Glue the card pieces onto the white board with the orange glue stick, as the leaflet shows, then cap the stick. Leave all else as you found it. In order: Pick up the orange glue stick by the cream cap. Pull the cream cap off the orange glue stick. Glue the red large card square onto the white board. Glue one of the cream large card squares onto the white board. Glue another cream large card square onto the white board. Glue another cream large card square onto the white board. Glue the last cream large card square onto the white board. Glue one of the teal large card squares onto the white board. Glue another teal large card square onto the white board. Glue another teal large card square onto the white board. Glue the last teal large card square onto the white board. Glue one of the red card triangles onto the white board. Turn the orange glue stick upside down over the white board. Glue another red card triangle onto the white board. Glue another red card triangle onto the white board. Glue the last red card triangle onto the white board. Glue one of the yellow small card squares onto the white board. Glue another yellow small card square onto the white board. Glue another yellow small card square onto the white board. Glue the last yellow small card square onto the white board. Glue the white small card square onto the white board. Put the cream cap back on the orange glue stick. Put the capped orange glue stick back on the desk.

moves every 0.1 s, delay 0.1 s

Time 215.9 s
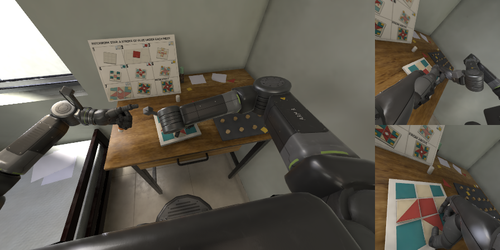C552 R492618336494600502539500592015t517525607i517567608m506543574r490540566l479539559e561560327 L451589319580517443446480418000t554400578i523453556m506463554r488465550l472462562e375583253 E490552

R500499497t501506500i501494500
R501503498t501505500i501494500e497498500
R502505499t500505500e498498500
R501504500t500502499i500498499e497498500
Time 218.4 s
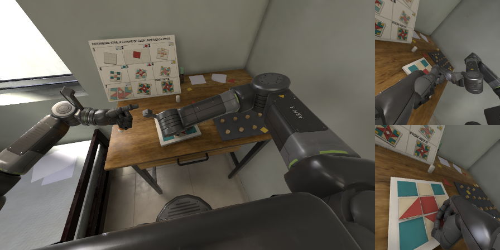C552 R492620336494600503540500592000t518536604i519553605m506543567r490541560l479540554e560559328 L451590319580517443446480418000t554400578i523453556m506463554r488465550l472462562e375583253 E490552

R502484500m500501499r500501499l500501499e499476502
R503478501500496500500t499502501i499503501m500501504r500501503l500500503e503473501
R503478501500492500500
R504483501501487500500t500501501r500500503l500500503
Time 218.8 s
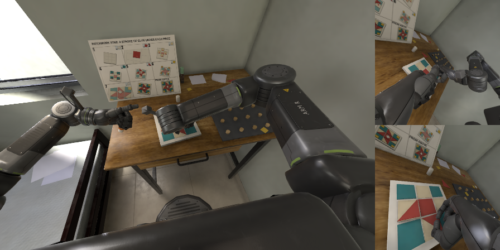C552 R492614336495600502536500593000t518536606i519555607m507544569r490542562l479540556e562550328 L451590319580517443446480418000t554400578i523453556m506463554r488465550l472462562e375583253 E490552

R504488502501483499500t500497501i499504501m500500502r500500502l500500502
R505492502501480499500t500491502i499509500m500500502r500499501
R504493502500480499500t499487501i498514500r500499501
R505493503500480499500t499485501i498515500m500500502r500499501l500499501
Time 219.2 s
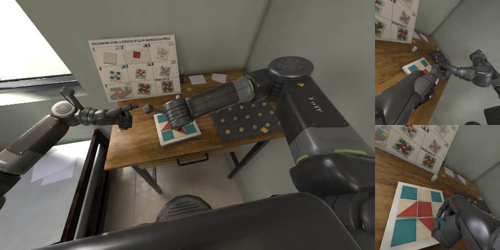C552 R493610337495600502517498599003t517534607i518560608m507544572r490542564l478540558e567547327 L451590319580517443446480418000t554400578i523453556m506463554r488465550l472462562e375583253 E490552

R505493503501480499500
R506494503501480500500t499494500r500499501e525490493
R506494503500480500500t500498499e524491492
R506494505500480499500l501500500
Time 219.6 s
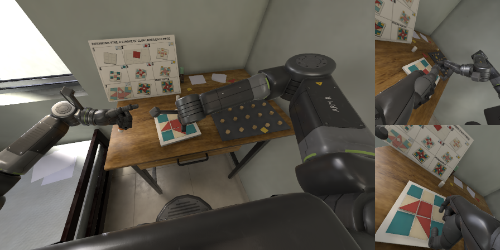C552 R495607338496600502485498599025t516519608i516575608m507544574r490540566l478539560e579543324 L451590319580517443446480418000t554400578i523453556m506463554r488465550l472462562e375583253 E490552

R506495504500480499500
R506494504501481500500
R507495504500481500500
R507496505500480500500
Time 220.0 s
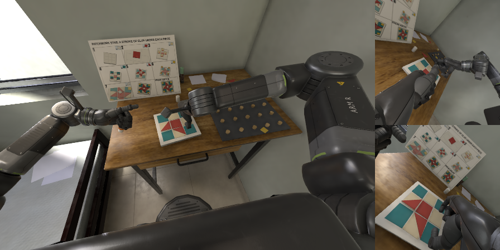C552 R497605340497600501459498591026t517519607i516575608m507544574r490540566l479539560e588542321 L451590319580517443446480418000t554400578i523453556m506463554r488465550l472462562e374583253 E490552

R507496505500480499500
R507496505500480499500e515493491
R507496505500480499500
R507497505500480500500
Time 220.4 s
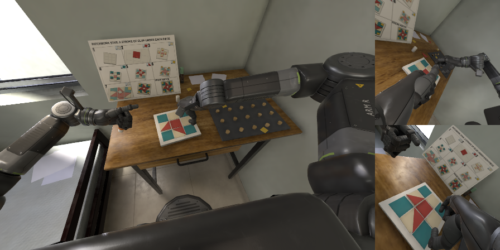C552 R499604343499600500435499576026t517519607i516575608m507544574r490540566l479539560e595540317 L451590319580517443446480418000t554400578i523453556m506463554r488465550l472462562e374583253 E490552

R508497505500481500500
R508497505500481500500
R507497505500480499500
R507498506499480499500
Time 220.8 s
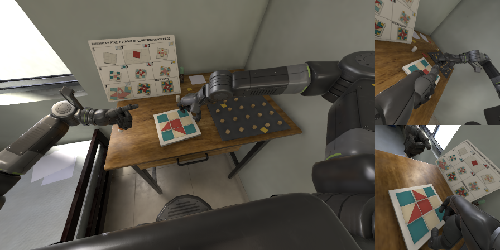C552 R502603345499600500419499559026t517519607i516575608m507544574r490540566l479539560e598539315 L451590319580517443446480418000t554400578i523453556m506463554r488465550l472462562e374583253 E490552

R507498506499480499500
R507498506500480500500
R507499505500480500500e502507500
R508499505500480500500e498507502
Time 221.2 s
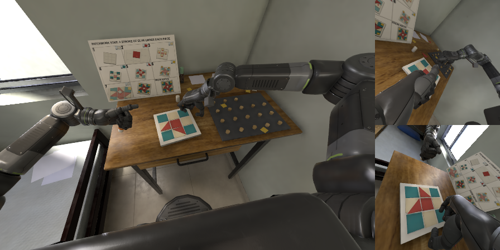C552 R505603348500600499405500531026t517519607i516575608m507544574r490540566l479539559e600541314 L451590319580517443446480418000t554400578i523453556m506463554r488465550l472462562e374583253 E490552

R507499505500480500500
R507500504500479499500
R506499504499480499500
R506500505499480500500
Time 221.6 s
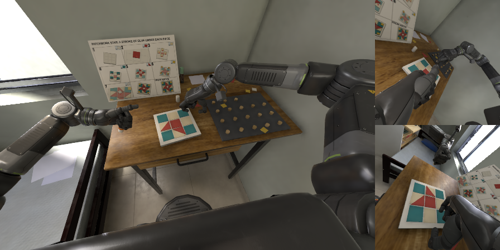C552 R507603350501600499400501507026t517519607i516575608m507544574r490540566l479539560e599544315 L451590319580517443446480418000t554400578i523453556m506463554r488465550l472462562e374583253 E490552

R506500505499480500500
R506500504500480500500
R506500504500480500500e487504508
R506501503499480500500e484503509
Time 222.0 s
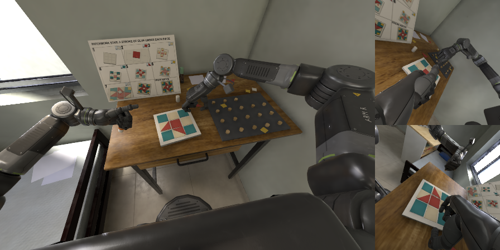C552 R509603352501600498403501476026t517519607i516575608m507544574r490540566l479539560e594549318 L451590319580517443446480418000t554400578i523453556m506463554r488465550l472462562e374583252 E490552

R505501504499480499500
R505501503499480499500
R505501503499480499500
R505502503499481500500
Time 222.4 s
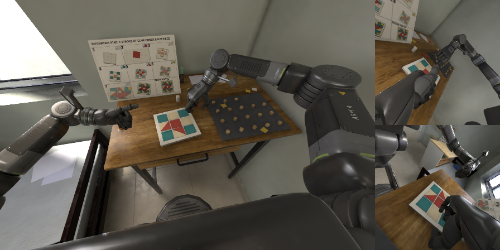C552 R511604354503600497413501450026t517519607i516575608m507544574r490540566l479539560e587550321 L451590319580517443446480418000t554400578i523453556m506463554r488465550l472462562e374583252 E490552

R504502503499481500500
R504502502499480500500
R503502502499480500500e477500508
R504506502499482499500
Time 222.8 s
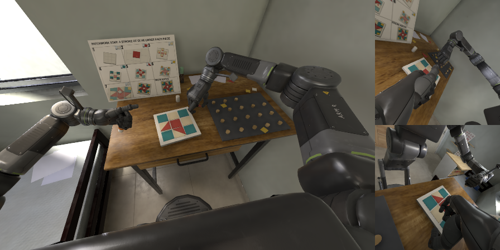C552 R513605355503600497430500428026t517519607i516575608m507544574r490540566l479539559e579552324 L451590319580517443446480418000t554400578i523453556m506463554r488465550l472462562e374583252 E490552

R504507502500486499500
R503506501500491500500
R502502500
hold
